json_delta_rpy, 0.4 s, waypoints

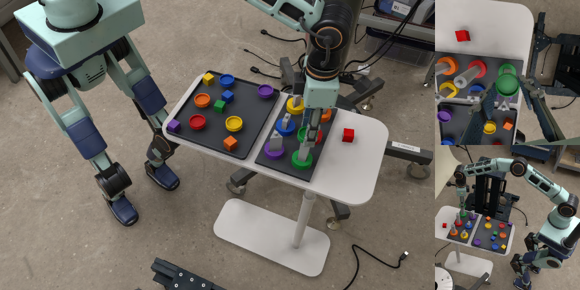R 665 190 843, 0 0 -100, 64 -76 0, 45. Base. Camera 933 -329 1519, -46 40 -79, 71 70 -6

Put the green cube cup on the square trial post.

{"arm": {"position": {"x": -0.3, "y": 0.0, "z": -3.0}, "grip": 0.26}, "base": {"forward": -0.1, "left": -0.1, "turn_left": 0.0}}
